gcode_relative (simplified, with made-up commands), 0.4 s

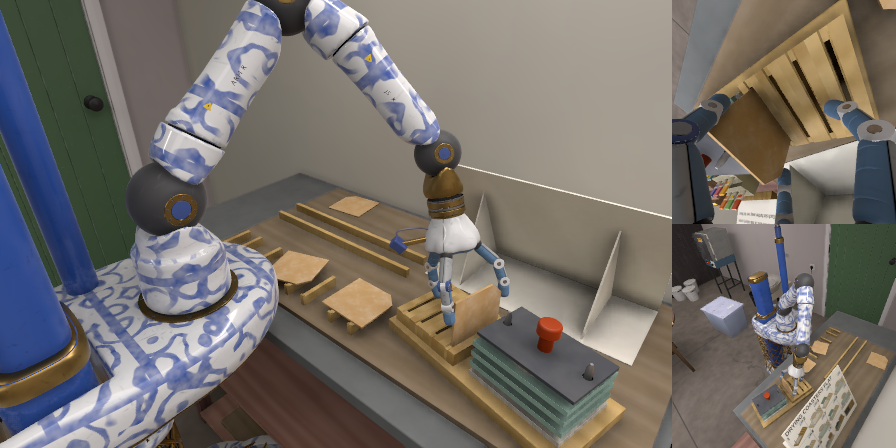R 393 -315 888, -7 -32 -94, 95 25 -16, 117, tips 0 -72 147, 50 29 148, -61 36 146. Base. Camera -169 -596 1360, 61 64 -47, 71 -71 -4

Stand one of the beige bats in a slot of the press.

G91 G1 X0.2 Y1.4 Z-0.4 A0.0 B0.0 C0.0 S133.9
M100 (thumb) 0.0 -6.3 0.0
M100 (index) 12.7 7.0 -0.9
M100 (middle) -6.6 3.5 0.0
